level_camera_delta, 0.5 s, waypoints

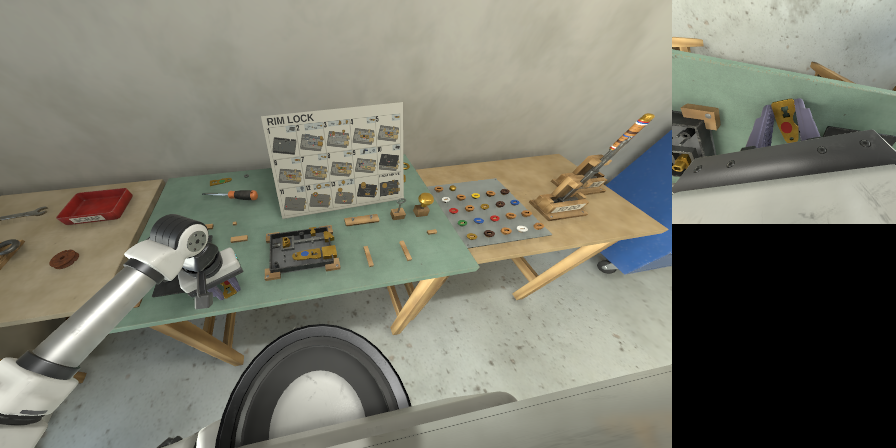R -268 533 233, 0 100 0, -84 0 -55, 30. Base. Head -10 50. Camera 546, 0 77 64, 100 0 0

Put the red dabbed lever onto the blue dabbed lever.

R580458541500450500470 B500500500 E500500
